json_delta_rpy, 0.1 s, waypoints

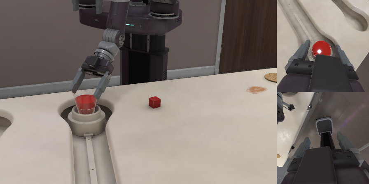R 350 -8 272, 0 0 -100, 0 -100 0, 94. L 624 154 63, 77 -5 -64, -7 -100 -1, 86. Camera 1635 839 593, -82 -40 -40, -44 90 2

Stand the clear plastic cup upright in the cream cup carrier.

{"right": {"position": {"x": 0.2, "y": 0.2, "z": -0.3}}, "left": {"position": {"x": -0.6, "y": 0.2, "z": -0.2}, "grip": 1.00}}
